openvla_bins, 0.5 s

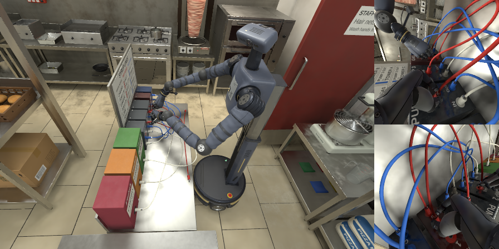R -272 -157 1456, -73 19 65, 1 96 -27, 0, tips 15 37 123, 16 60 125, 6 44 64, -10 41 58, -22 41 52. L -260 -18 1267, -72 51 46, 4 70 -71, 1, tips 15 -35 124, 16 -58 125, 6 -45 64, -10 -42 57, -21 -41 52. Base. Camera 1002, 6 -71 -70

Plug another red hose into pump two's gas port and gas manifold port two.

116 126 128 129 125 117 0 128 128 128 128 128 128 128 129 127 127 129 127 128 128 127 116 131 124 127 137 136 0 128 128 128 128 129 127 128 128 128 128 127 127 128 128 128 128 128 128
